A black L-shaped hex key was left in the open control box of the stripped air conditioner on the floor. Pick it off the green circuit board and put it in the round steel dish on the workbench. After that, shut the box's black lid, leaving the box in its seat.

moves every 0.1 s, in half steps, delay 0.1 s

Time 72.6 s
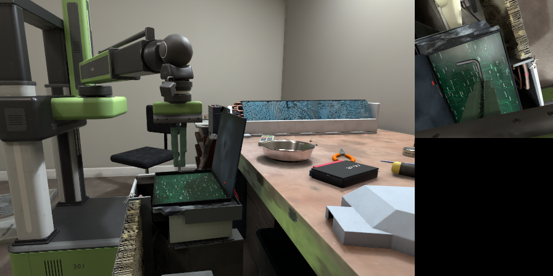C511 R485544389500600500400500490005e470478409

R502434501e500444500
R502444501e500444500
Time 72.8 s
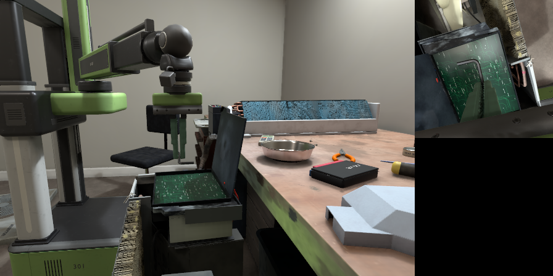C511 R485539389500600500400500490005e470473409

R502462501e500462500
hold
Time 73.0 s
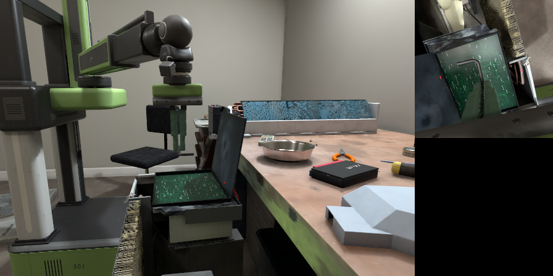C511 R485534389500600500400500490005e470468409

hold
hold
